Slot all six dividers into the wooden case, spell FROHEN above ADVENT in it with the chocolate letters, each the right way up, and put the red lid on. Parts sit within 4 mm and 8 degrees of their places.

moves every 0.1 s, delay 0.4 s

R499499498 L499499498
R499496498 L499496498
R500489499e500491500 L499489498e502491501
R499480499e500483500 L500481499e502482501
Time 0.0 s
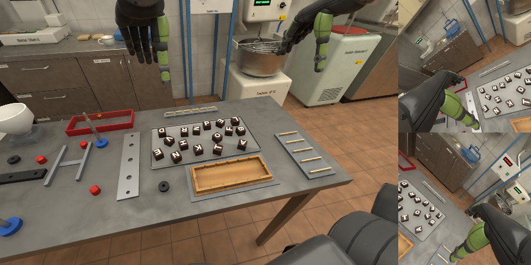C544 R559538353500600500462500592096t515488623i521606624m504606625r487607622l472604602e614538295 L478536336500600500539500408096t515512623i521394624m504394625r487393622l472396602e425506271 E478543

R499474498e500477500 L500475499e502477500
R499474498e500477500 L499474498e503477500
R499476498e500479500 L499476498e502478500
R499480498e501482499 L500481498e501480501
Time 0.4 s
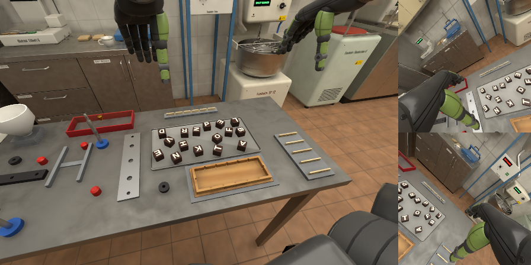C544 R559537353500600500462500592096t515488623i521606624m504606625r487607622l472604602e613539295 L478535335500600499539499408096t515512623i521394624m504394625r487393622l472396602e425507271 E478543

R500489499e503488498 L500489499e500486502
L499496499
hold
hold
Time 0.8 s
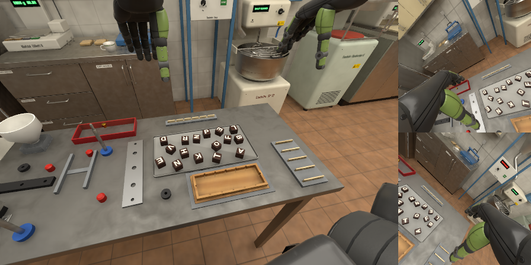C544 R559536353500600500462500592096t515488623i521606624m504606625r487607622l472604602e613538295 L478534335500600500539500408096t515512623i521394624m504394625r487393622l472396602e426507271 E478543

hold
hold
R499498498 B500499497
B498498488
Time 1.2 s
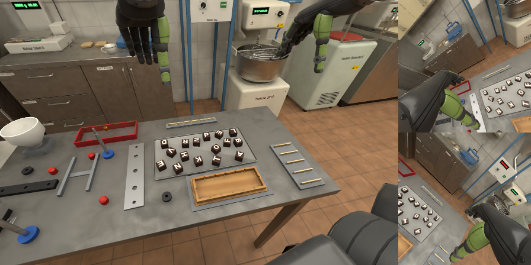C544 R559538353500600500462500592096t515488623i521606624m504606625r487607622l472604602e614538295 L478536336500600499539499408096t515512623i521394624m504394625r487393622l472396602e425506271 E478543

B497496476
B495494464
B494492454
B492490444
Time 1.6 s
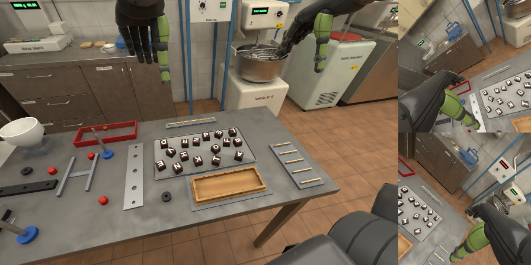C544 R559538353500600500462500592096t515488623i521606624m504606625r487607622l472604602e614538295 L478535336500600500539499408096t515512623i521394624m504394625r487393622l472396602e425506271 E478543

B491489437
B490488431
B490487426
B490487423
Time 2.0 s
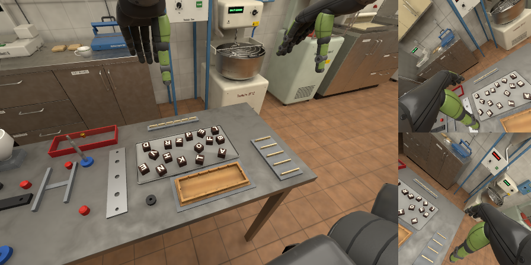C544 R559538353500600500462500592096t515488623i521606624m504606625r487607622l472604602e612538297 L478535335500600500539499408096t515512623i521394624m504394625r487393622l472396602e424506269 E478543

B489487423
B489487425
B490488428
B491489433
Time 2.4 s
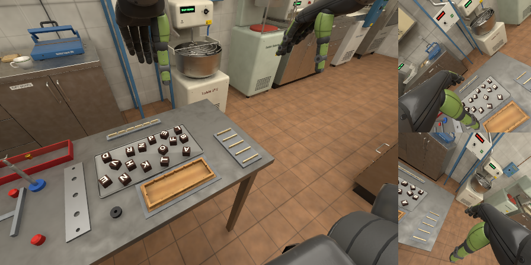C544 R559538353500600500462500592096t515488623i521606624m504606625r487607622l472604602e611538298 L478535335500600500539499408096t515512623i521394624m504394625r487393622l472396602e423506269 E478543

B492490440
B493491448
B494493458
B496495470
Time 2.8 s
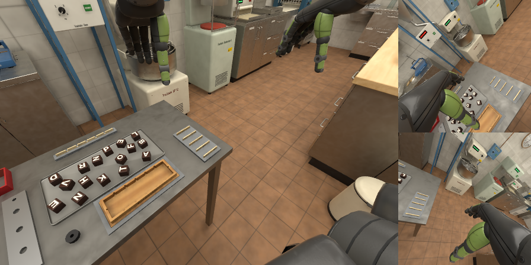C544 R559538353500600500462500592096t515488623i521606624m504606625r487607622l472604602e611538298 L478535335500600499539499408096t515512623i521394624m504394625r487393622l472396602e423506269 E478543

B498496481
hold
hold
hold
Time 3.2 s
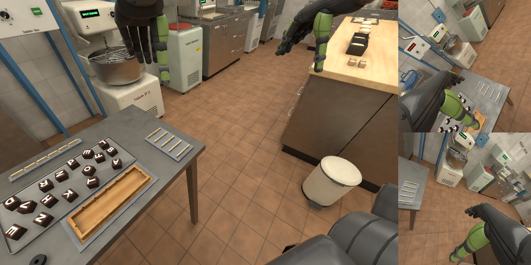C544 R558538353500600500462500592096t515488623i521606624m504606625r487607622l472604602e612538296 L477535336500600499539499408096t515512623i521394624m504394625r487393622l472396602e423506270 E478543

hold
hold
hold
E508500
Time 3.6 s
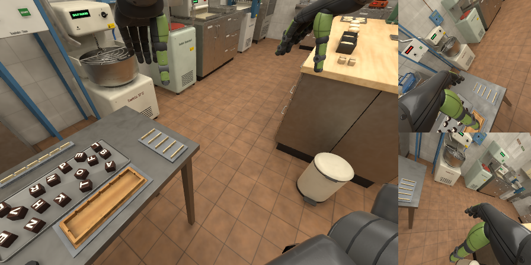C544 R558538353500600500462500592096t515488623i521606624m504606625r487607622l472604602e613538295 L477536336500600499539499408096t515512623i521394624m504394625r487393622l472396602e425506271 E478543

E530502
E563504
E596506
E619508
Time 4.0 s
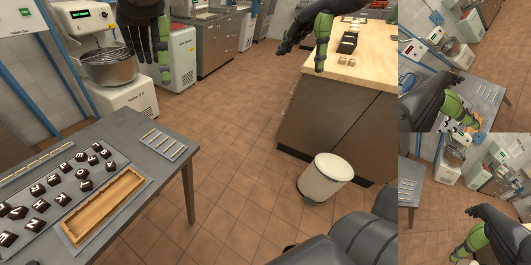C544 R559538353500600500462500592096t515488623i521606624m504606625r487607622l472604602e614538295 L478535335500600500538500408096t515512623i521394624m504394625r487393622l472396602e425506271 E478543

E628508
E621508
E598506
E563504
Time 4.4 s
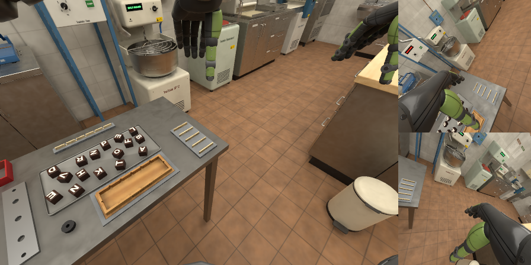C545 R591537332500600500489500599096t515488623i521606624m504606625r487607622l472604602e627538260 L508535338500600499511499401096t515512623i521394624m504394625r487393622l472396602e440506290 E494544

hold
L498499500
hold
hold
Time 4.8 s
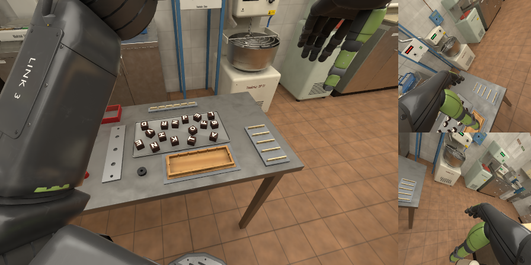C546 R629537276500600500538500593096t515488623i521606624m504606625r487607622l472604602e627537196 L559534321500600500463499407096t515512623i521394624m504394625r487393622l472396602e476505312 E522546

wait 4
Li501500500m501500500r500516501l500505502
Li502500500r500544493l502529507
Li502500500m502500500r502561465l506557491
Lr503546448l507557463
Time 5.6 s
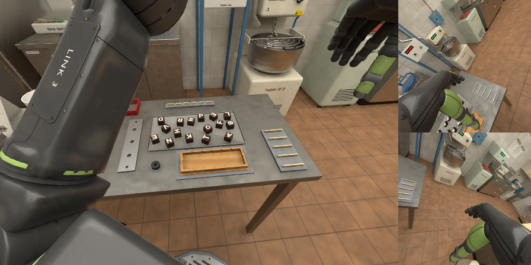C547 R632537267500600500544500590096t515488623i521606624m504606625r487607622l472604602e624537187 L565534316500600500456499410096t515512623i521394624m504394625r487393622l472396602e482505313 E527547

Lr502518459l504531455
Lr501503483l500507469
Ll500500490
Lt500497501i500504501m500504500r500500495l501499495
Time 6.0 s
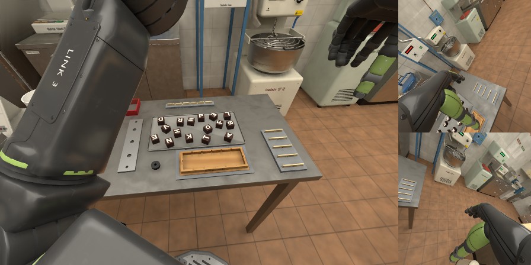C547 R632537267500600500544500590096t515488623i521606624m504606625r487607622l472604602e624537187 L565534316500600500456499410096t515512623i523395624m506394625r489452599l476444602e482505313 E527547

L497500501t500488501i500515501m500512500
L496500503m500512500
L491502508500498500500t500488500i501511500m500512500
L485504515500497500500t500489500i501511500m500512500
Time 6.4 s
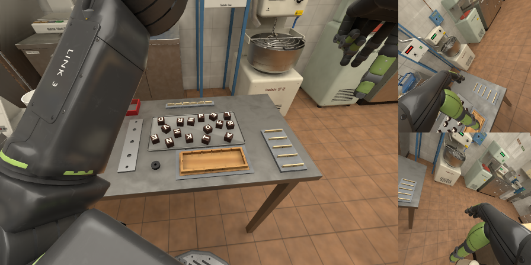C547 R632537267500600500544500590096t515488623i521606624m504606625r487607622l472604602e624537187 L565534316500600500456499410096t515512623i523395624m506394625r490460571l478462562e482505313 E527547

L478507524500496500500t500487500i500512500m500512500
L472510531500495500500t500487500i500511500m500512500
L467514537500493500500t500489500i500512500m500512500
L464516541500493500500t500490500i500512500m500512500e468511516
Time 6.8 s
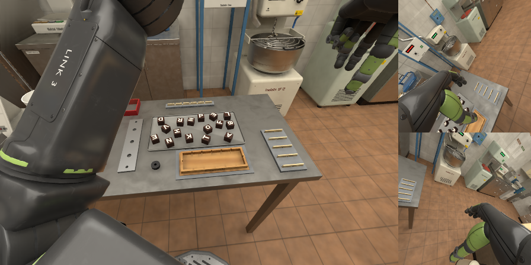C547 R632537267500600500544500590096t515488623i521606624m504606625r487607622l472604602e624537187 L563535319500600500458500409073t515498624i524411626m506409625r490460566l479461559e481506315 E527547

L463517542500493500500t500491500i500513500m500512500e467512515
L463517543500492500500t500490500i500506500m500512500e467514514
L463519543500492500500t500490500i500506500m500505500e469516512
L463520542501493500500t500496499i500503499e470517510
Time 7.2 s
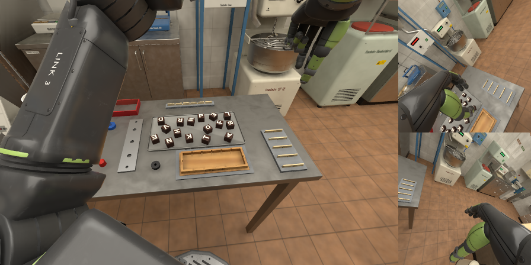C547 R632537267500600500544500590096t515488623i521606624m504606625r487607622l472604602e624537187 L551541333500600499466499406042t515483624i524427626m506425625r490460566l479461559e470510322 E527547

L464522542501493500500t501487496i499510497m500508497r500500498l500500499e471517509
L464522542500493500500t500499499i500502499m500502499r500501500l500501500e473517507
L464523541500493500500t501487496i499506498m500506497r500500498l500500499e475518506
L464524541501493500500t502478491i498510496m499509495r500500497l500500497e477519505
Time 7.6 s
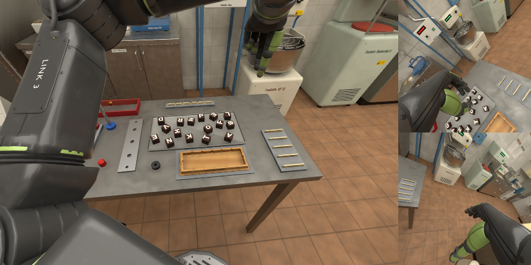C547 R632537266500600500544500590096t515488623i521606624m504606625r487607622l472604602e625537187 L535549352500600499477499403019t515471625i524437626m506437626r490460566l479461559e456516328 E527547

L465526541501493500500t503474489i498512496m499512495l501500497e479519504
L465528540500493500500t499512504i501494502m500494503r500500502l500500502e482518503
L466529539500493499500t499515506i501493503m501491505r500500502l500500502e484517502
L467532538501493500500t499513505r500500502
